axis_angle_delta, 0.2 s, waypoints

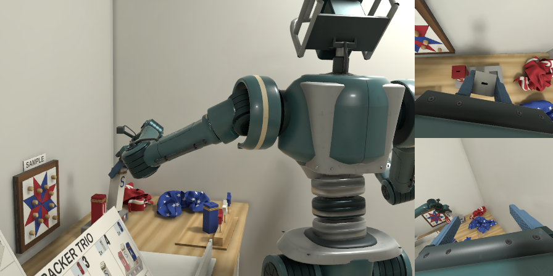R 573 -163 366, 61 79 -7, 78 -62 -10, 110. L 549 523 200, 33 55 -77, 80 -60 -8, 38. Base. Camera -960 571 582, 96 -23 -17, -23 -97 3

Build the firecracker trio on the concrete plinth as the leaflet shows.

right position: 0.0 0.0 0.0
left position: 1.0 1.7 -0.4; rotation: 0.07 -0.01 1.00 8.6; gripper: 2.9
base: 0.0 0.0 0.0
